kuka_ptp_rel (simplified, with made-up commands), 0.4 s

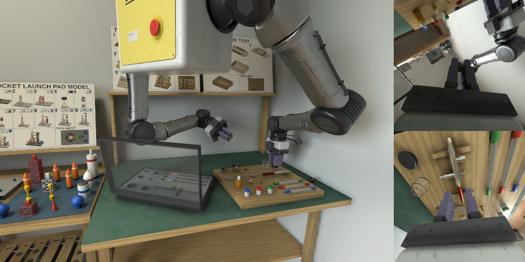R joints 43 24 -74 79 49 -77 83, 492 -125 94, 0 0 -100, -49 -87 0, 25. L joints -7 3 -8 107 71 -85 61, 350 40 205, 1 -94 -35, 75 -22 62, 10. Torso joints 716. Base. Camera -369 -477 422, 69 69 -22, 71 -70 2

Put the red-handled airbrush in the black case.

R: PTP_REL {A1 -1.96, A2 -2.83, A3 -0.34, A4 -7.61, A5 -1.37, A6 4.88, A7 -2.97}
L: PTP_REL {A1 0.06, A2 -0.04, A3 -0.03, A4 -0.06, A5 -0.02, A6 0.03, A7 -0.02}
L: GRIP(0.2)
